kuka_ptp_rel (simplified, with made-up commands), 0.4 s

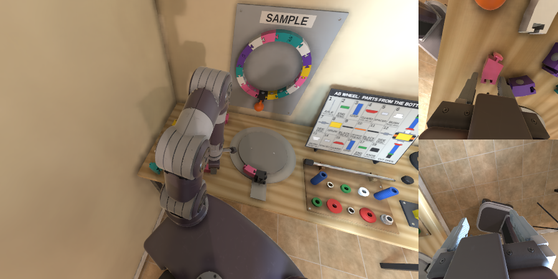R joints 55 10 23 134 1 12 9, 197 -382 835, 0 0 -100, -90 -43 0, 94. L joints 19 15 46 117 3 1 109, 289 265 754, 1 0 -100, 76 65 1, 47. Torso joints 624. Base. Head 40 54. Camera -3 46 1490, 45 38 -81, 64 -77 0

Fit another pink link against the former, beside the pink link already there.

R: PTP_REL {A1 0.00, A2 -0.10, A3 -0.05, A4 0.02, A5 -0.02, A6 0.13, A7 0.02}
L: PTP_REL {A1 -0.16, A2 0.49, A3 -0.77, A4 0.38, A5 -0.96, A6 -0.05, A7 0.63}
L: GRIP(6.7)
